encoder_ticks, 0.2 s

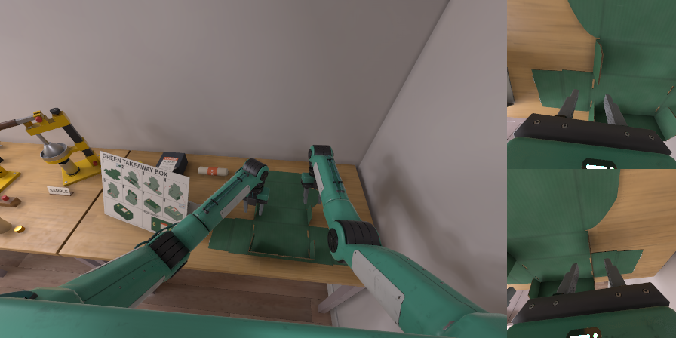R joints 44 -4 1 41 -3 -109 0, 648 -207 984, -41 0 -91, 4 -100 -2, 50. L joints 35 1 -40 67 27 -102 28, 585 40 982, -17 2 -99, -14 -99 0, 50. Torso joints 942. Base. Camera 136 5 1732, 67 5 -74, 7 -100 0
2551,2002,2062,2511,2015,808,2049,50,2444,2065,1588,2813,2360,883,2372,50,942,0,0,2048

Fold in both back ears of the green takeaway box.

2563,2000,2078,2488,2014,811,2095,50,2439,2057,1603,2811,2353,876,2420,50,942,0,0,2048
